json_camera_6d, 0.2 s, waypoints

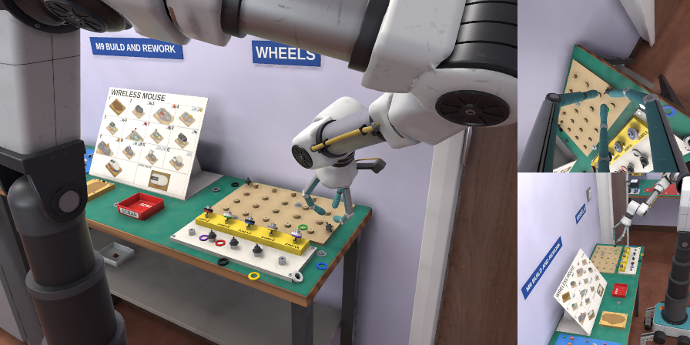R 166 89 959, 7 59 80, -53 70 -47, 25, tips 0 -20 199, 17 9 199, -16 9 199. Camera 545, -5 -91 -40
{"arm": {"position": [0.166, 0.089, 0.959], "rotation": [0.844, 0.392, -0.366, -0.531, 0.703, -0.472], "gripper": 0.025, "thumb": [0.000, -0.020, 0.199], "index": [0.017, 0.009, 0.199], "middle": [-0.016, 0.009, 0.199]}}

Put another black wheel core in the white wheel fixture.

{"arm": {"position": [0.163, 0.086, 0.964], "rotation": [0.835, 0.286, -0.470, -0.538, 0.603, -0.589], "gripper": 0.025, "thumb": [0.000, -0.019, 0.199], "index": [0.017, 0.009, 0.200], "middle": [-0.016, 0.009, 0.199]}}
